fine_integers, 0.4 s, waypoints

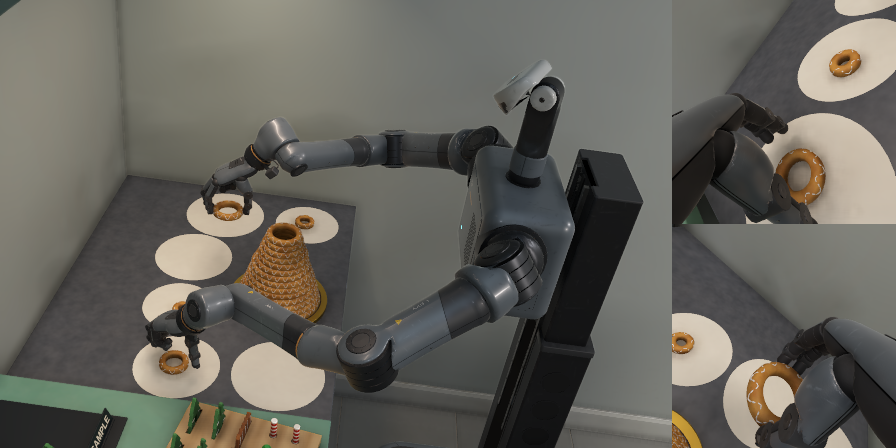R 661 -181 202, 0 0 -100, 100 8 0, 65, tips 16 6 123, 27 88 125, 6 88 125, -14 42 57. L 703 146 44, 0 1 -100, -87 50 1, 93, tips 17 8 123, 29 -101 125, 6 -102 124, -13 -40 66. Base. Camera 385 1317 1233, 1 -82 -57, -99 -9 11
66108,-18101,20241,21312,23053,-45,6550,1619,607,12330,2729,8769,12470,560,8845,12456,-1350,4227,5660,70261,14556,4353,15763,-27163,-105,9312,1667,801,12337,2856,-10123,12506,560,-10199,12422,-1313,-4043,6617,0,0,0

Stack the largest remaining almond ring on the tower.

58983,-14606,25302,21894,22565,-96,5071,1686,2008,12351,2643,8113,12479,560,8074,12429,-1327,4149,5704,70263,14560,4354,15769,-27167,-105,9265,1680,787,12342,2820,-10081,12492,560,-10217,12420,-1334,-4067,6606,1,0,2
